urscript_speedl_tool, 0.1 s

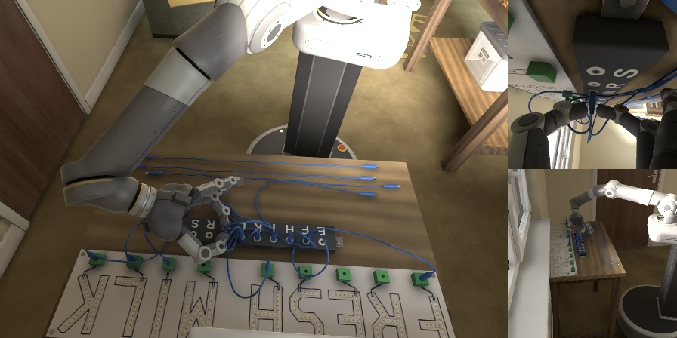R -49 595 253, 80 59 -6, 6 2 100, 12, tips 0 -19 158, 30 114 165, 0 16 159, -30 116 164. Base. Camera 645, 1 82 58, 100 -2 0

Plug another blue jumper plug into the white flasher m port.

speedl(in_tool([-0.002, -0.011, -0.031, 0.00, 0.00, 0.00]), a=5)
rq_move(212)
set_thumb([0.000, 0.013, -0.010])
set_index([0.000, 0.010, -0.007])
set_middle([0.000, -0.018, -0.005])
set_ring([0.000, 0.000, 0.000])
set_base([0.000, 0.000, 0.00])
